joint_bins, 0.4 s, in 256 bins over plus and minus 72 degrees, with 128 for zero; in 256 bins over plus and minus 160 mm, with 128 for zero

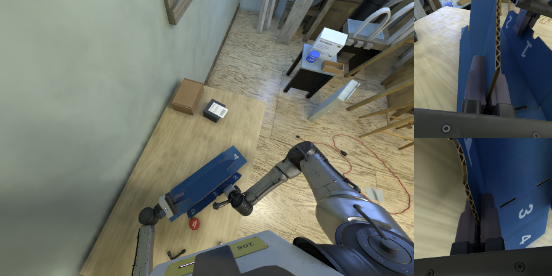R joints 40 33 -126 116 -16 -73 14, 206 -120 50, 48 19 -86, 80 32 51, 2. L joints -30 10 -3 101 103 -69 -135, 222 109 128, 27 -96 -4, -88 -24 -41, 2. Torso joints 511. Base. Camera 214 -15 874, 35 -9 -93, -25 -97 0

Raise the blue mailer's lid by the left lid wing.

138 126 132 130 166 134 115 0 142 133 128 125 135 133 185 44 128 128 128 128
